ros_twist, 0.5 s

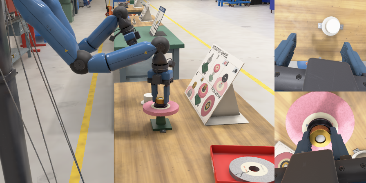R 604 -253 120, 0 0 -100, -87 49 0, 40. L 540 92 230, 36 -10 -93, -12 -99 6, 94. Base. Camera 444 -1521 597, 5 94 -33, 100 -6 -3

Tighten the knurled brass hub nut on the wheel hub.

right_twist: {linear: {x: 0.000, y: 0.000, z: -0.002}, angular: {x: 0.00, y: -0.01, z: -0.29}}
right_gripper: {position: 0.001}
left_twist: {linear: {x: 0.000, y: 0.000, z: 0.000}, angular: {x: 0.00, y: 0.00, z: 0.00}}
left_gripper: {position: 0.094}
cmd_vel: {linear: {x: 0.000, y: 0.000}, angular: {z: 0.000}}
